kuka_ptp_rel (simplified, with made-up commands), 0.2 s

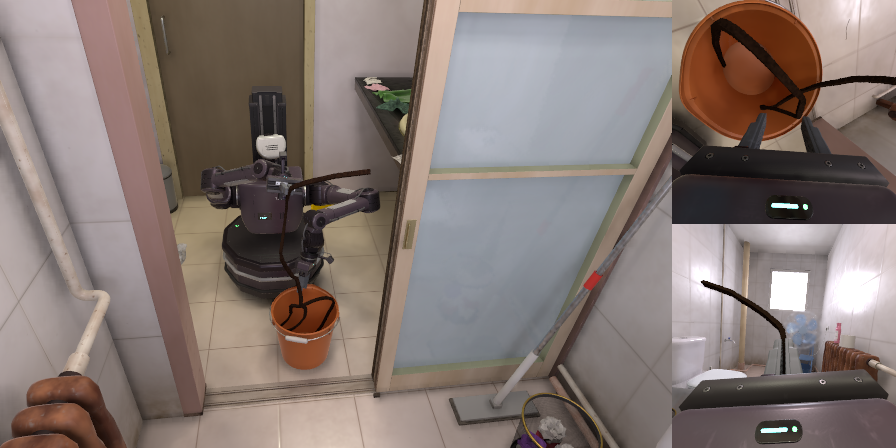R joints 132 2 -94 53 -30 -39 -72, 706 59 914, 94 10 32, 5 -98 16, 4. L joints 113 41 -99 104 -72 7 40, 540 109 372, 31 -22 -93, 85 -39 37, 50. Torso joints 30. Camera 1818 22 1556, -82 13 -56, 13 99 4

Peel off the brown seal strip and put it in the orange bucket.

R: PTP_REL {A1 -0.02, A2 0.04, A3 -0.01, A4 0.05, A5 0.01, A6 -0.01, A7 0.02}
R: GRIP(0.4)
L: PTP_REL {A1 0.02, A2 -5.16, A3 -1.43, A4 0.04, A5 -0.82, A6 -7.33, A7 5.96}
L: GRIP(44.1)
